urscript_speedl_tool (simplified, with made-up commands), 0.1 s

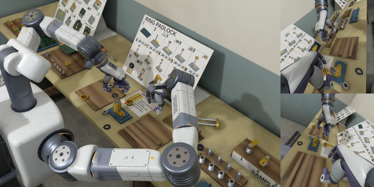R 60 844 923, -14 99 -7, -44 0 90, 22, tips 17 21 107, 17 73 107, 6 44 74, -10 41 66, -21 39 59. L -88 850 1017, 0 99 -13, -100 1 8, 23, tips 16 -21 106, 17 -73 107, 6 -43 73, -10 -40 65, -21 -39 59. Base. Camera 952, 1 64 77, 100 -1 0

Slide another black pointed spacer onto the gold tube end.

right: speedl(in_tool([0.025, 0.153, 0.042, 0.05, 0.00, -0.33]), a=5)
right: rq_move(197)
right: set_thumb([0.000, 0.000, 0.000])
right: set_index([0.000, 0.000, 0.000])
right: set_middle([0.000, 0.000, 0.000])
right: set_ring([0.000, 0.000, 0.000])
right: set_little([0.000, 0.000, 0.000])
left: speedl(in_tool([-0.183, 0.077, -0.037, 0.05, 0.08, -0.82]), a=5)
left: rq_move(195)
left: set_thumb([0.001, 0.028, -0.003])
left: set_index([0.002, -0.012, 0.007])
left: set_middle([0.000, 0.000, 0.018])
left: set_ring([0.003, 0.000, 0.015])
left: set_little([0.000, 0.001, 0.017])
set_base([0.000, 0.000, 0.00])
